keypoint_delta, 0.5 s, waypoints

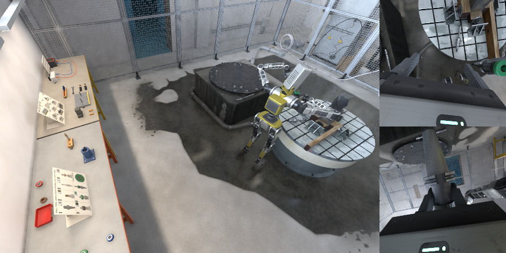R 1307 1291 1749, -46 32 83, -88 -1 -48, 39. L 1258 1187 1957, 45 89 6, 13 0 -99, 110. Base. Camera 1570, 1 73 68, 100 -1 0

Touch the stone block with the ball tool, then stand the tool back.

R499497499467499482535500519 L498499499502501496500501505 B423503461
